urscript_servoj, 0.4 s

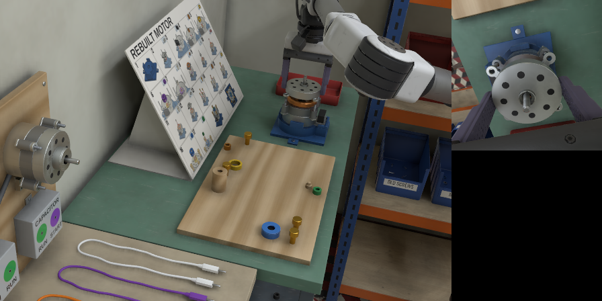R joints -41 107 81 115 71 90 18, 641 -142 118, -1 0 -100, 100 -7 -1, 81. Torso joints 588. Camera 635 1193 737, 11 -84 -53, -98 -18 8
servoj([-0.7136, 1.8724, 1.4214, 2.0148, 1.2312, 1.5773, 0.3180])
rq_move(67)
set_torso([0.588])

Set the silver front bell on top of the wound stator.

servoj([-0.7127, 1.8468, 1.4636, 2.0388, 1.2738, 1.5439, 0.3058])
rq_move(90)
